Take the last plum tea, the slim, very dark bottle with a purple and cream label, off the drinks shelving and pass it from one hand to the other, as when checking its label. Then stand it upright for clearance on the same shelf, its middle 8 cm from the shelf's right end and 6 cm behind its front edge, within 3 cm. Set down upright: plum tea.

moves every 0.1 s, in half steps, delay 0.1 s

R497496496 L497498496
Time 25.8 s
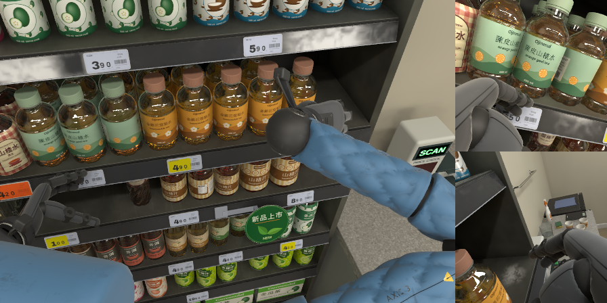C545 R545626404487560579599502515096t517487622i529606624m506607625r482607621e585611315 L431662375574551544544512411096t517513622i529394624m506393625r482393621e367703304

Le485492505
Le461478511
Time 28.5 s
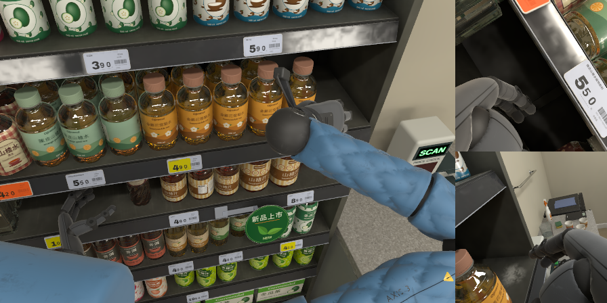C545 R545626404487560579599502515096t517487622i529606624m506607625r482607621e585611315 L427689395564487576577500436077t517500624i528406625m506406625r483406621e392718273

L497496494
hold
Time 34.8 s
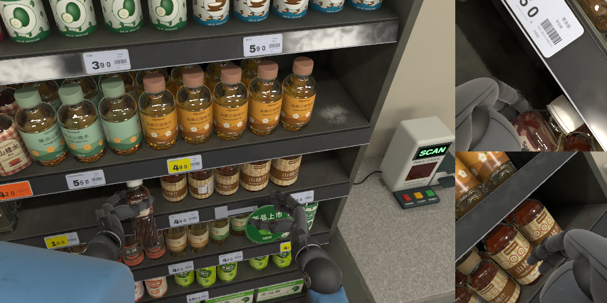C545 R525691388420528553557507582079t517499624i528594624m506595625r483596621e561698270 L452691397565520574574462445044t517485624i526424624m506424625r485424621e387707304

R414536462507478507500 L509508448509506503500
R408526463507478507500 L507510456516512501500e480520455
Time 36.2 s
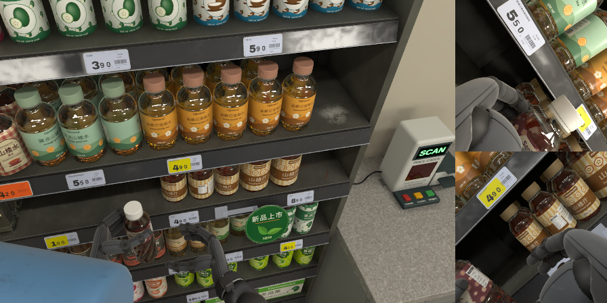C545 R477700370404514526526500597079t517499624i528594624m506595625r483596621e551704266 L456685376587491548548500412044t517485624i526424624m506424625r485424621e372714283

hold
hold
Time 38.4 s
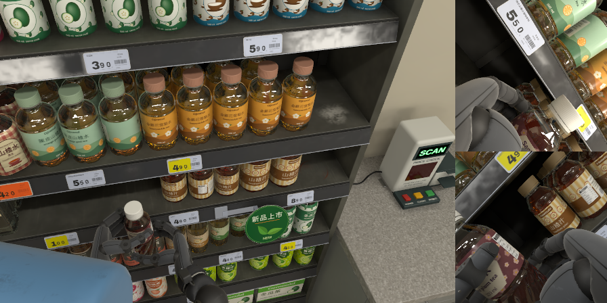C545 R456702375404513526526500597067t517505624i527587625m506590625r484589621e527714270 L456685376587490548549500413044t517485624i526424624m506424625r485424621e373714282

Rt500504500m500495500r500495500
Rt500504500i500495500m500495500r500495500
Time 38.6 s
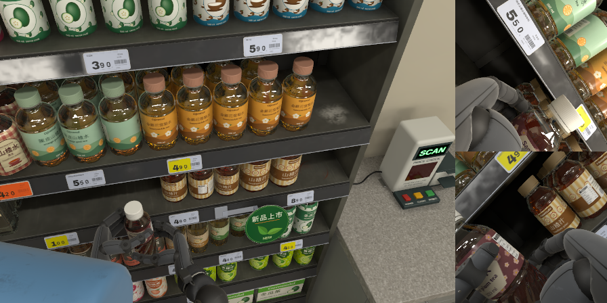C545 R456702375404513526526500597062t517507624i527584625m506587625r484586621e527714270 L456685376587490548549500413044t517485624i526424624m506424625r485424621e373714282

Rt500504500i500495500m500495500r500495500
Rt500504500i500495500m500495500r500495500
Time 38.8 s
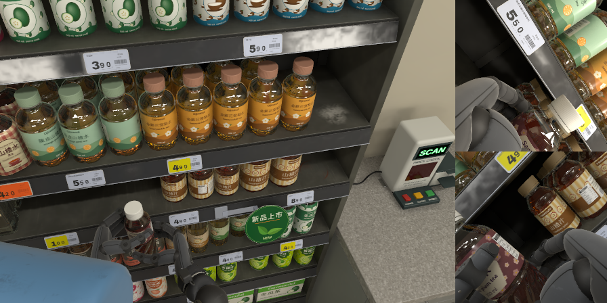C545 R456702375404513526526500597057t517509624i527581625m506584625r484583621e527714270 L456685376587490548549500413044t517485624i526424624m506424625r485424621e373714282

Rt500504500i500495500m500495500r500495500
Rt500504500i500501500m500495500r500495500
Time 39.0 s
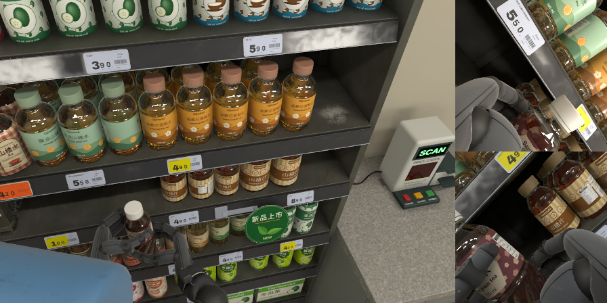C545 R456702375404513526526500597052t517511624i526579625m506581625r484580621e527714270 L456685376587490548549500413044t517485624i526424624m506425625r485424621e373714282

Rt500499500i500501500m500495500r500495500
Rt500501500i500499500m500499500r500495500
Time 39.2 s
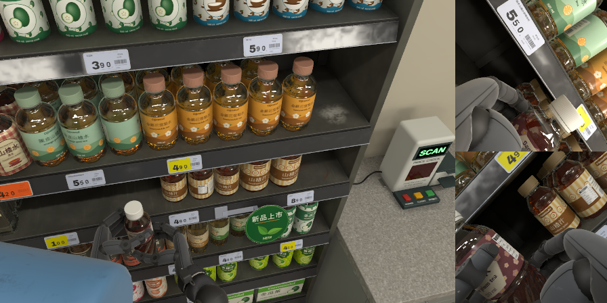C545 R456702375404513526526500597051t517511624i526579625m506579625r485578621e527714270 L456685376587490548549500413044t517485624i526424624m506425625r485424621e373714282

Rt500512499i499492499m500497499r500498500
Rt501524496i499487498m500495498r500497499
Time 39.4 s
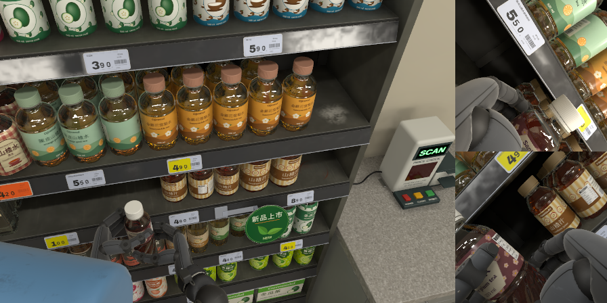C545 R456702375404513526526500597052t517510624i526579625m506578625r485576621e527714270 L456685376587491548549500413044t518485624i526424624m506425625r485424621e373714282

Rt502530494i499485497m500493498r500496499
hold
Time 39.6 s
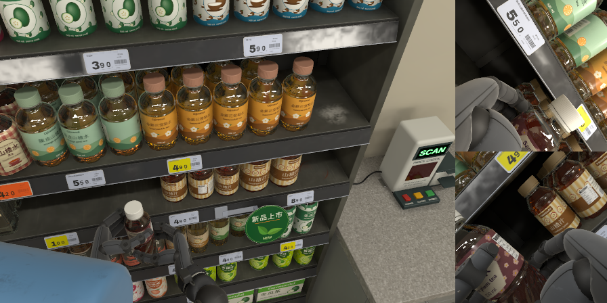C545 R456702375404513526526500597048t517513624i526577624m506578624r485577621e527714270 L456685376587491548549500413044t518485624i526424624m506425625r485424621e373714282

Rt502529494i499483497m500491498r500496499 L500498498t501485498i500508499m500505499r500501500
Lt499500500i500501500m500501500r500501500
Lt500501500i500499500m500499500r500499500
Lt500501500i500498500m500498500r500498500
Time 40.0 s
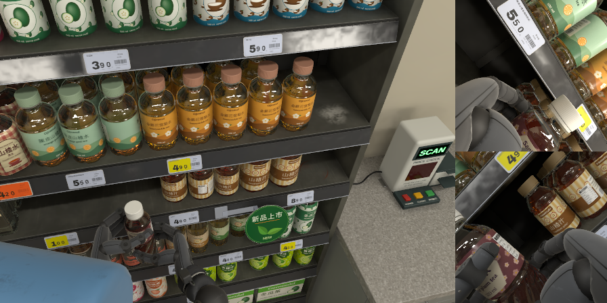C545 R456703375404514526526500597047t517513624i526577624m506577624r485577621e527714270 L456685376587490549549500413045t517486624i526423624m506425625r485424621e373714282

Lt501501500i500497500m500497500r500497500
Lt501502500i500497500m500497500r500497500
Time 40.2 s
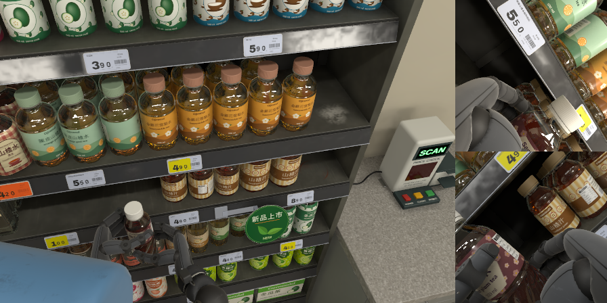C545 R456703375404514526526500597047t516513624i526577624m506577624r485577621e527714270 L456685376587490548549500413048t517488624i526422624m506423625r485423621e373714282

Lt500507500i501492500m500491500r499492500
Lt500509500i501489500m500488500r499488500
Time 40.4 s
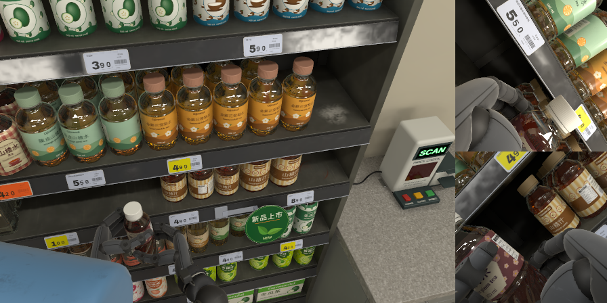C545 R456703375404514526526500597047t516513624i526577624m506577624r485577621e527714270 L456685377587490548549500413051t518488624i527421624m506422625r485422621e373714282

Li501491500
Lt500504500
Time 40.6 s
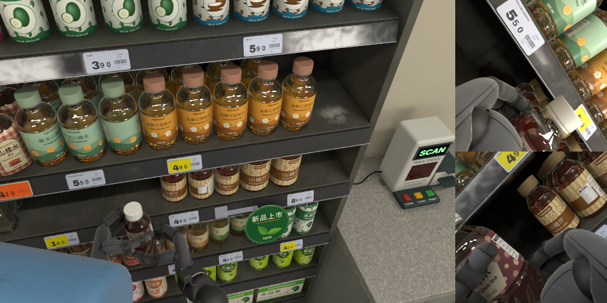C545 R456703375404514526526500597047t516513624i526577624m506577624r485577621e527714270 L456685377587490548549500413061t517493624i527415625m506415625r484416621e373714282

Rt504529494i499484497 Li500499500
hold
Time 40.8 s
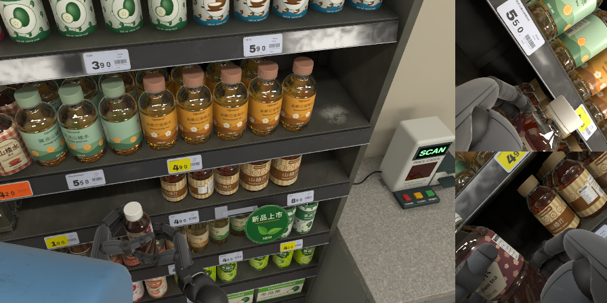C545 R456703375404514526526500597047t516513624i526577624m506577624r485577621e527714270 L456685377587490548549500413070t517497624i528410624m506410625r484410621e373714282

L495498493t500505500i500495500m500495500r500495500
L483500487i501494500m500494500r499494500
L466502479t500505500
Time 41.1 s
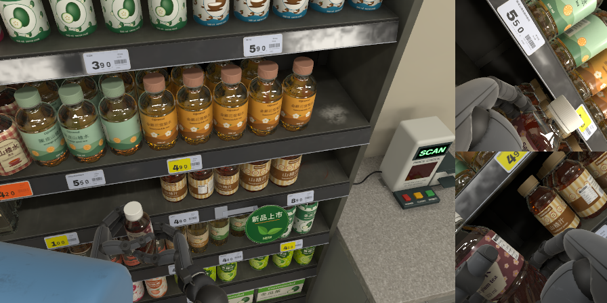C545 R456703375404513526526500597047t516513624i526577624m506577624r485577621e527714270 L455685376587491548549500413072t517498624i528409625m506409625r483409621e373714282

L448502468
R506496499 L435504463e459498440
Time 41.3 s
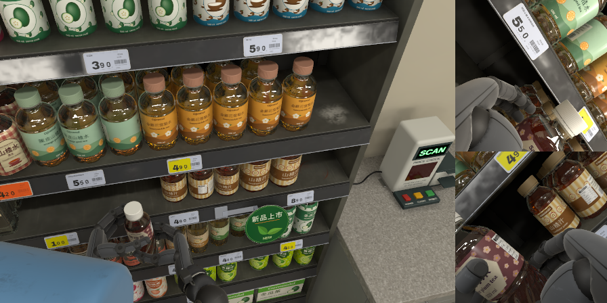C545 R456703375404513526526500597047t516513624i526577624m506577624r485577621e527714270 L452686374587491549549500413080t517502624i528405625m506405625r483405621e370714279

R520496501500504498500t505529494r500496500 L424506462500496500500e460494432
R545496502497508496500 L421508465502492500500e461490430
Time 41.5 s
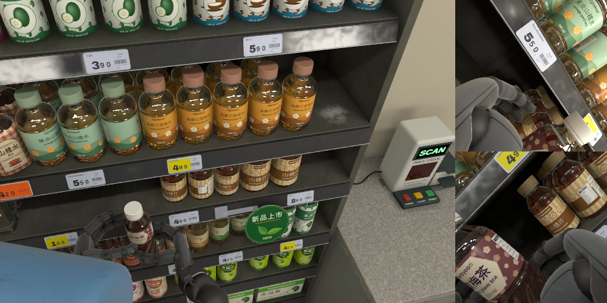C545 R456703375404513526526500597047t516513624i526577624m506577624r485577621e528714270 L447686371587491549549500413082t517503624i528404624m506404625r483404621e364713273

R570496506493514495500 L420508471502488500500e480494422
R587496509493516493500 L431508479500488500500e496496432
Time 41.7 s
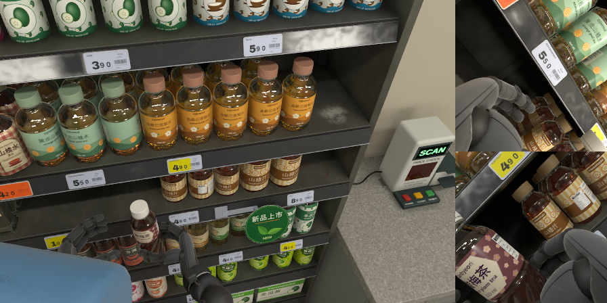C545 R461702376405515529529501596047t517513624i526577624m506577624r485577621e529714269 L435687367585491551551500414082t517503624i528404624m506404625r483404621e360712265

R593494512493518495500 L453506484500492500500e498496454
R596494514491518495500 L474502490e500498474
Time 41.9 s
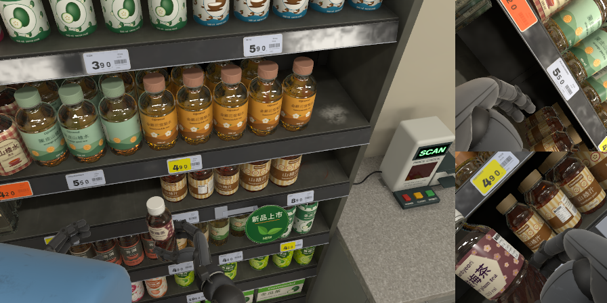C545 R471703377408518534535503594047t517513624i526577624m506577624r485577621e531712267 L427689365583491555555500417082t517503624i528404624m506404625r483404621e359711257

R596496516491518493500 L489500498e500500490
R596496516493520493500 Le502500498
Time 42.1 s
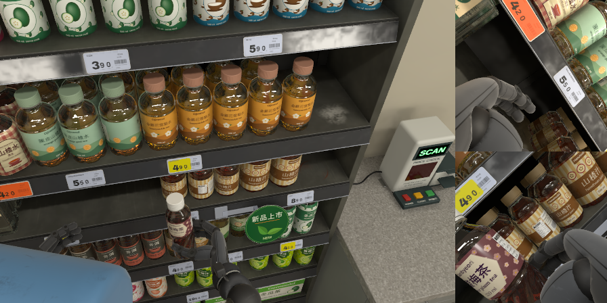C545 R482702379411521539541505591047t517513624i526577624m506577624r485577621e534711265 L424689364582491556556500417082t517503624i528404624m506404625r483404621e358711254

R596498516493520493500 L502498498500498500500
R594498518493518493500
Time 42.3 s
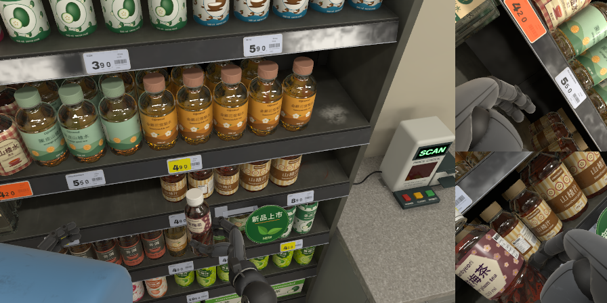C545 R493702381414525545548507587047t517513624i526577624m506577624r485577621e536710264 L423689364582491556556500417082t517503624i528404624m506404625r483404621e358711254

R593498518493518493500
R593498520493520495500 L500498498
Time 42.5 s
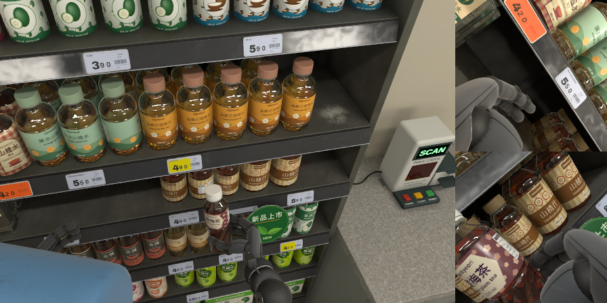C545 R504703384418529550554508584047t517513624i526577624m506577624r485577621e540709265 L424689364582491557557500418082t517503624i528404624m506404625r483404621e359711253

R593498522491520493500
R593498522491520493500
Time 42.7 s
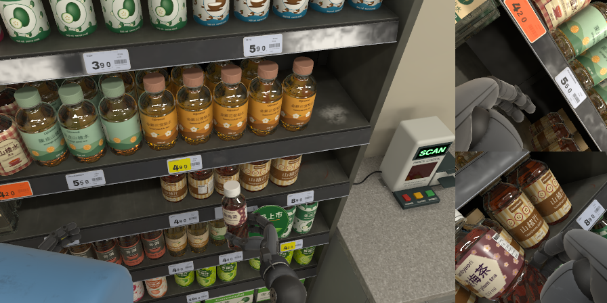C545 R514703386423532555560510579047t517513624i526577624m506577624r485577621e542708266 L424689364582491557557500418082t517503624i528404624m506404625r483404621e359711253

R591498523493518493500
R590500525493518493500e517500528
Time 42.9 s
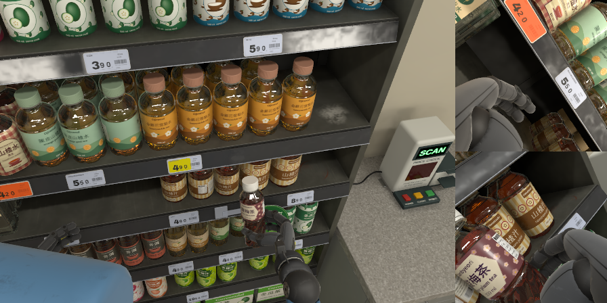C545 R522703389427535558565511575047t517513624i526577624m506577624r485577621e545708268 L424689364582491557557500418082t517503624i528404624m506404625r483404621e359711253

R590500527493520493500
R590500527493520493500
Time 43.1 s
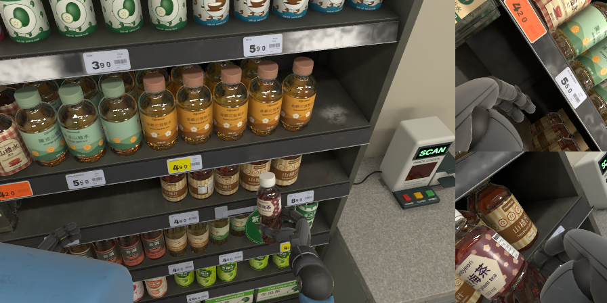C545 R533704391432539562570511571047t517513624i526577625m506577624r485577621e548708271 L424689364582491557557500418082t517503624i528404624m506404625r483404621e359711253

R590500527493518493500
R590500529493518493500
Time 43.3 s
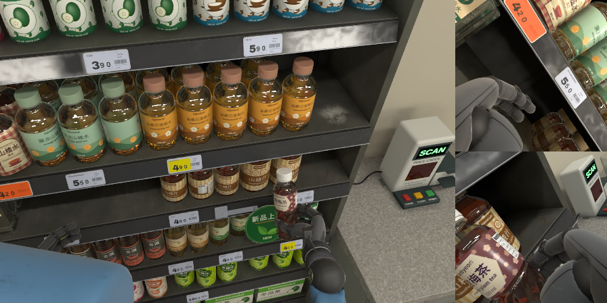C545 R546705396439543566577512563047t518513624i526577625m506577624r485577621e550707274 L424689364582491557557500418082t517503624i528404624m506404625r483404621e359711253

R589502531493520493500
R587502532493520493500
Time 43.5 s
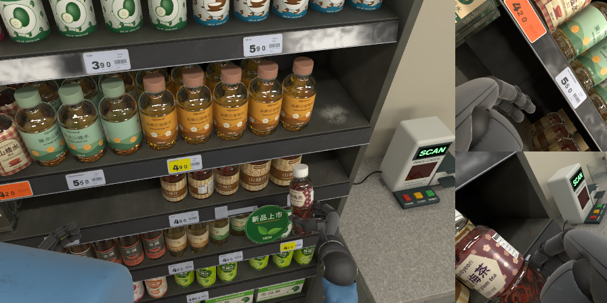C545 R554705399443546568580512559047t518513624i526577625m506577624r485577621e553706278 L424689364582491557557500418082t517503624i528404624m506404625r483404621e359711253

R582500530493518493500
R567500523493514495500e513494538
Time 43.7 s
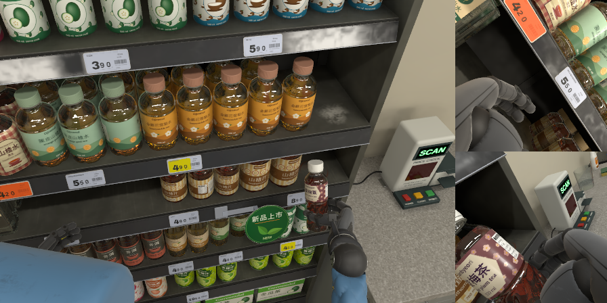C545 R567706404451550571585511551047t518513624i526577625m506577624r485577621e556705283 L424689364582491557557500418082t517503624i528404624m506404625r483404621e359711253

R545498515495510497500e505498528
R525496506500506498500e505498515
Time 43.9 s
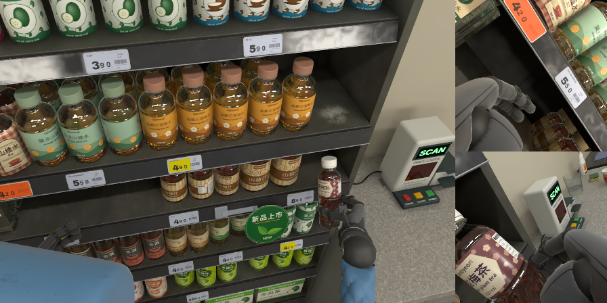C545 R573707406455552572588511547047t518513624i526577625m506577624r485577621e558704288 L424689364582491557557500418082t517503624i528404624m506404625r483404621e359711253

R508494501500504498500
hold
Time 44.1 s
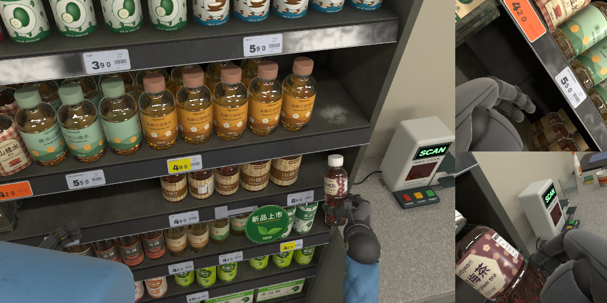C545 R578707408457554573589511544047t518513624i526577625m506577624r485577621e558704289 L424689364582491557557500418082t517503624i528404624m506404625r483404621e359711253

hold
hold
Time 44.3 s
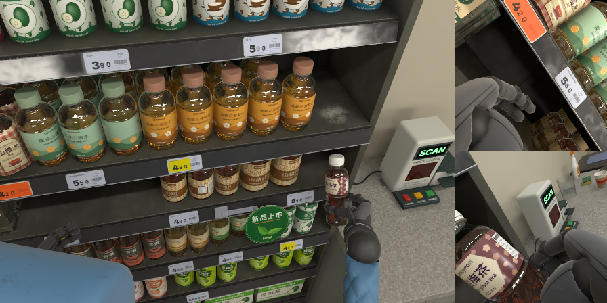C545 R579707408458554573590511543047t518513624i526577625m506577624r485577621e558704290 L424689364582491557557500418082t517503624i528404624m506404625r483404621e359711253

Rt502529494r500496499
hold
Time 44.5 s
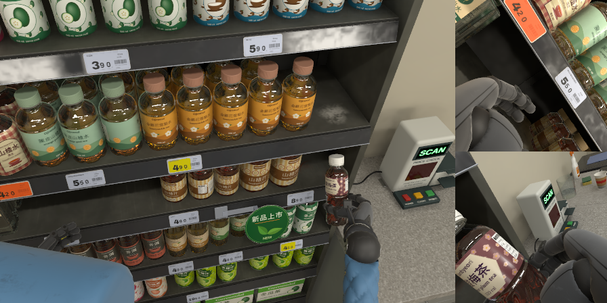C545 R579707408458554573590511543047t518513624i526577625m506577624r485577621e558704290 L424689364582491557557500418082t517503624i528404624m506404625r483404621e359711253

R497492494
hold
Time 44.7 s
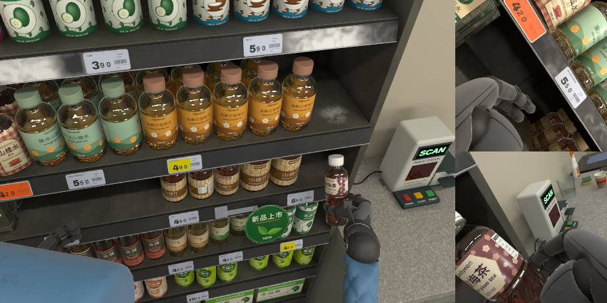C545 R579707408458554573590511543047t517513624i526577625m506577624r485577621e558704290 L424689364582491557557500418082t517503624i528404624m506404625r483404621e359711253

hold
hold
R497496507
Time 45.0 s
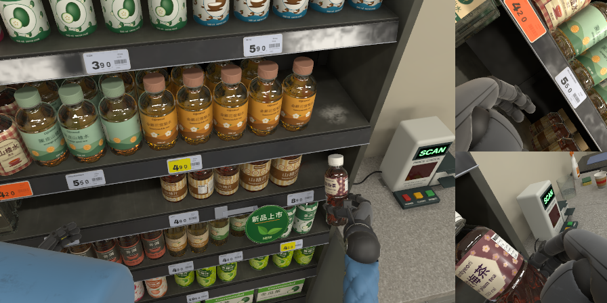C545 R578707408458554573590511543047t517513624i526577625m506577624r485577621e558704290 L424689364582491557557500418082t517503624i528404624m506404625r483404621e359711253

R495494519
R490492534
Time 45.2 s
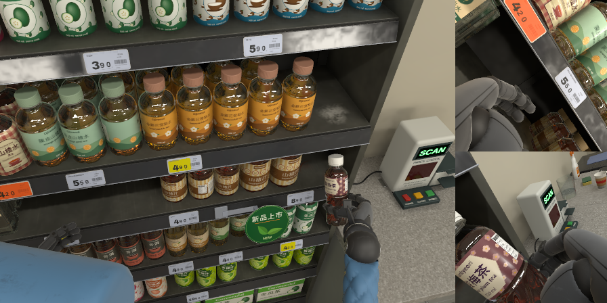C545 R578707409458554573590511543047t517513624i526577625m506577624r485577621e558704291 L424689364582491557557500418082t517503624i528404624m506404625r483404621e359711253

R485488545498500500500
R487476545
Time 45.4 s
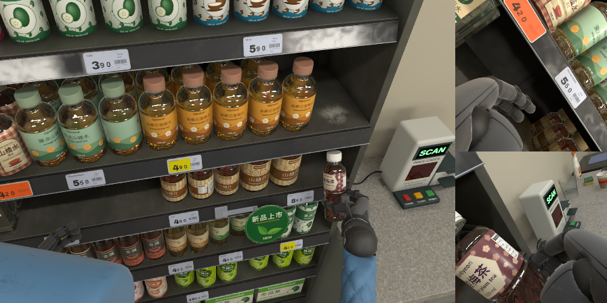C545 R578707411458554573590511543047t517513624i526577625m506577624r485577621e558704294 L424689364582491557557500418082t517503624i528404624m506404625r483404621e359711253

R488462539502500500500
R491458528508500501500
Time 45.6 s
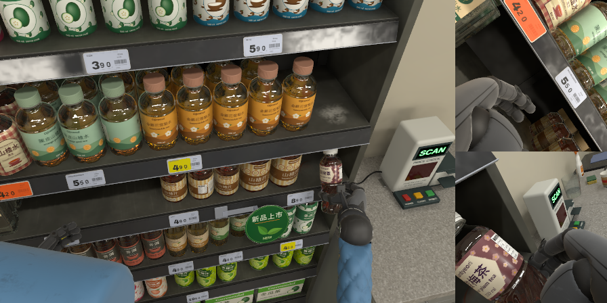C545 R577706417458555572590512543047t517513624i526577625m506577624r485577621e559703300 L424689364582491557557500418082t517503624i528404624m506404625r483404621e359711254

R492462522513500502500
R492476524519500505500
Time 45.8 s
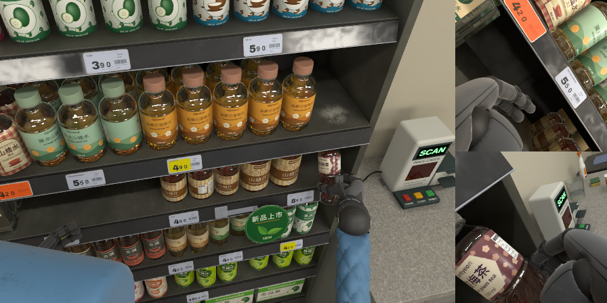C545 R576702422458554573590511543047t517513624i526577625m506577624r485577621e560702304 L424689364582491557557500418082t517503624i528404624m506404625r483404621e359711253

R491488528523500506500
R489498532525500506500e467518518
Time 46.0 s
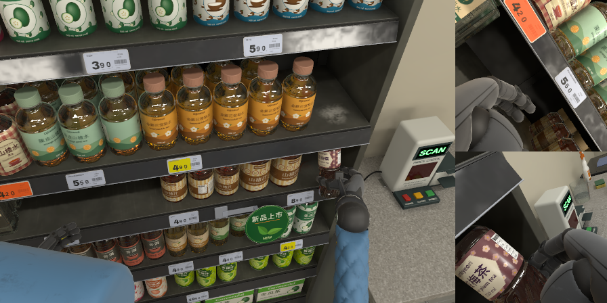C545 R575698425457547577589509544047t517513624i526577625m506577624r485577621e558703306 L424689364582491557557500418082t517503624i528404624m506404625r483404621e359711253

R488500535525500506500
R488502535525500506500
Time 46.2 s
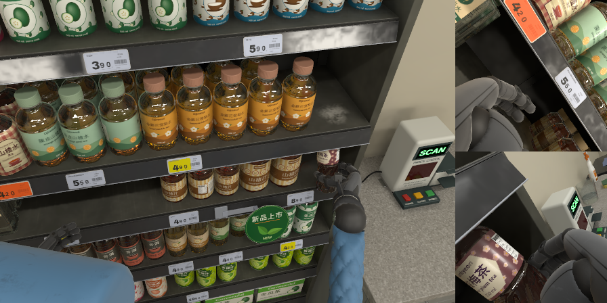C545 R574698430456539581589507545047t517513624i526577625m506577624r485577621e555704308 L424689364582491557557500418082t517503624i528404624m506404625r483404621e359711253

R490500534525500506500
R488500537525500506500
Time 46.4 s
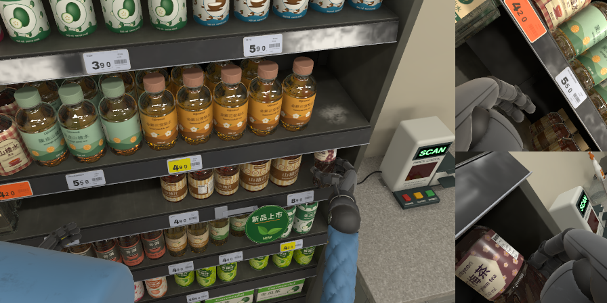C545 R573699433455532583589505546047t517513624i526577625m506577624r485577621e552706310 L424689364582491557557500418082t517503624i528404624m506404625r483404621e359711253

R490500534523502506500
R490502526519502505500
